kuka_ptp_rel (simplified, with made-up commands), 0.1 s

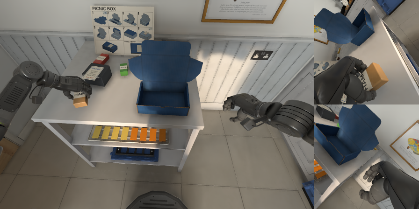R joints 23 73 -37 129 40 -50 41, 417 -262 1002, 20 7 -98, 93 30 21, 29, tips 15 25 124, 21 69 125, 4 69 125, -12 69 122, -27 72 109. L joints 39 49 -26 70 86 -74 -81, 530 393 940, 25 8 -97, -29 96 0, 51, tips 16 -11 125, 21 -77 126, 4 -77 125, -13 -77 122, -28 -90 109. Torso joints 388. Base. Head 3 51. Camera 67 4 1475, 63 3 -78, 5 -100 0

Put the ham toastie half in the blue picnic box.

R: GRIP(29.5)
L: PTP_REL {A1 1.07, A2 -0.37, A3 -0.25, A4 1.58, A5 -0.25, A6 -1.00, A7 1.75}
L: GRIP(36.1)
L: SET_thumb({thumb_x -0.9, thumb_y -1.3, thumb_z -0.4})
